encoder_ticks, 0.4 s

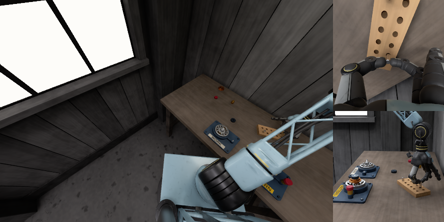R joints 56 49 -4 86 4 45 -60, 458 -649 912, 0 -1 -100, 100 -2 0, 7, tips 0 -18 157, 30 111 168, 0 13 159, -30 115 165. Torso joints 548. Base. Camera 13 209 1689, 58 5 -81, 9 -100 0
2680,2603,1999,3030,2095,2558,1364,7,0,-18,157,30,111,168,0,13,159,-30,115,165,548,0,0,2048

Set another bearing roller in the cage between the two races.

2655,2524,2004,3129,2086,2537,1366,0,0,-11,154,30,108,170,0,4,154,-30,103,173,548,0,0,2048
